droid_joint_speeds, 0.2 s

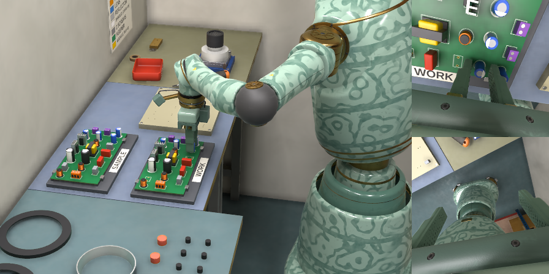R joints 145 36 -89 113 -94 123 -142, 402 -129 301, 0 0 -100, 0 -100 0, 110. L joints 110 85 -104 128 114 -98 84, 405 378 25, 0 0 -100, 19 -98 0, 26. Torso joints 178. Base. Camera -228 1787 953, 33 -80 -51, -92 -39 1

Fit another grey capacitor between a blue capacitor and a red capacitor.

[0.00, 0.00, 0.00, 0.00, 0.00, 0.00, 0.00, 0.00, 0.17, -0.02, 0.18, 0.07, 0.38, -0.36, 0.23, 0.76, 0.000, 0.000, 0.000, 0.00]
